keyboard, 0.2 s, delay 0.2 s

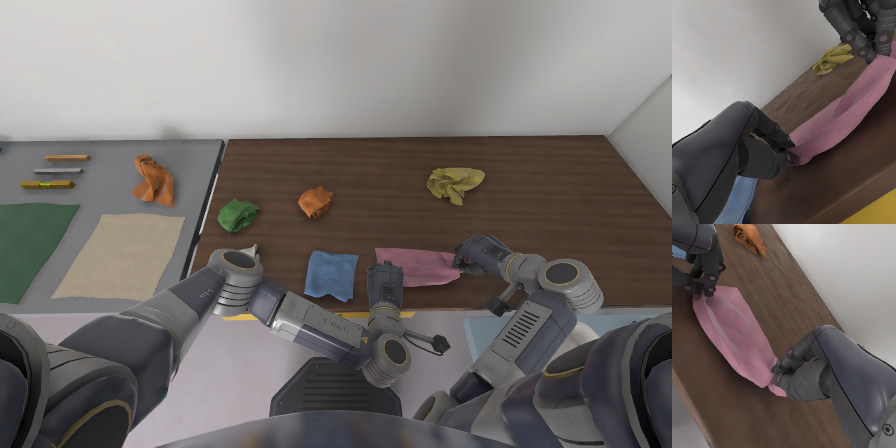R 302 611 272, 0 99 15, -49 -13 86, 0, tips 16 43 124, 23 53 127, 6 49 126, -13 47 122, -27 49 110. L 129 641 255, 8 86 51, -12 51 -85, 0, tips 14 -42 124, 21 -53 126, 5 -50 125, -13 -47 122, -28 -49 109. Base. Head 0 57. Camera 1470, 0 84 54, 100 0 0

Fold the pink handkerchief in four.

L> a1 r8 w4 k3
